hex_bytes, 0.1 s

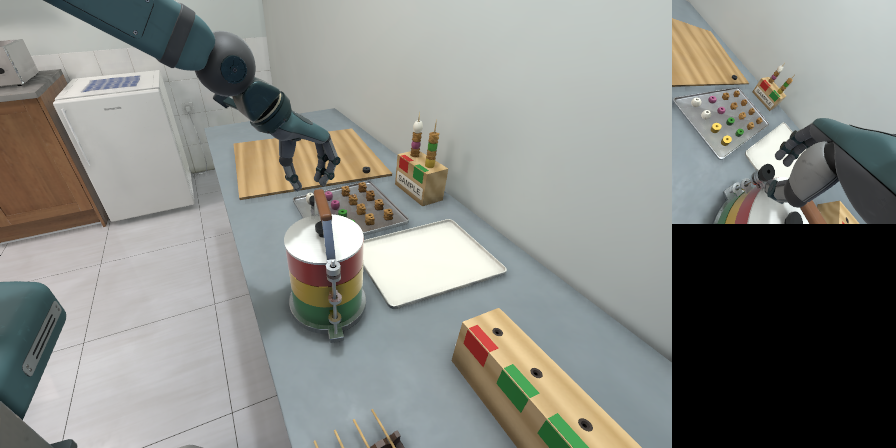R -56 299 551, -1 100 -1, 85 1 52, 30, tips 15 25 124, 23 70 125, 6 71 125. Base. Camera 1382, -1 58 81, 100 2 0

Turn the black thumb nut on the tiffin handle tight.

7F687082A800800800A778007F37FC800800800800800800800800800
